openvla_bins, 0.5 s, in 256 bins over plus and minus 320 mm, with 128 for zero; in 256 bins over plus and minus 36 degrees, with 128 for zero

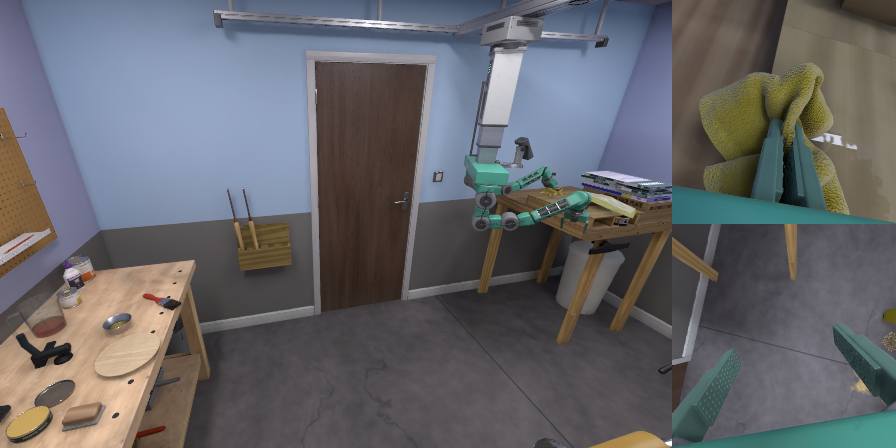R 1488 31 1831, 30 74 60, 66 29 -69, 104. L 1880 -283 2514, 66 63 42, 22 38 -90, 5. Base. Camera 1989, 0 -92 -40

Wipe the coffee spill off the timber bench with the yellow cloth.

128 128 128 128 128 128 255 103 104 164 129 103 116 0 128 128 128
